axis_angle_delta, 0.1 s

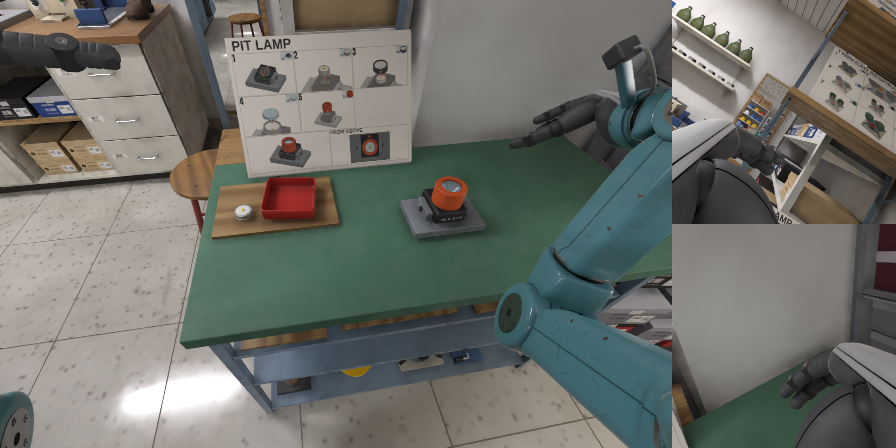R 528 -438 211, 64 33 -69, 47 -88 1, 75, tips 15 2 124, 21 92 125, 4 92 125. L 514 103 402, 44 -90 -7, -86 -40 -31, 96, tips 15 12 123, 21 -106 124, 4 -106 125. Base. Camera 201 -21 454, 65 -18 -73, -27 -96 0

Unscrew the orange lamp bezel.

right position: -1.2 1.4 -3.1; rotation: -0.28 0.44 0.85 11.7; gripper: 7.6; thumb: 0.0 0.0 0.0; index: 0.0 0.0 0.0; middle: 0.0 0.0 0.0
left position: 0.0 0.0 0.0
base: 0.0 0.0 0.0
